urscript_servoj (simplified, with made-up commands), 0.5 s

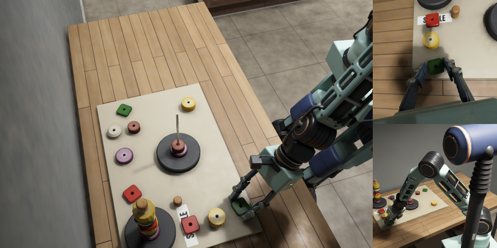R joints -60 39 -20 115 -29 1 53, 478 356 39, 46 19 -87, 39 -92 1, 49. Torso joints 393. Base. Camera 660 650 844, -6 -57 -82, -99 11 0
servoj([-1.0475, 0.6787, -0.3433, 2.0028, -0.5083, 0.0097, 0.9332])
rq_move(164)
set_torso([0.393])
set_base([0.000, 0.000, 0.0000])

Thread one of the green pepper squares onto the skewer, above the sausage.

servoj([-1.0268, 0.6527, -0.3253, 2.0045, -0.5148, 0.0299, 0.9221])
rq_move(184)
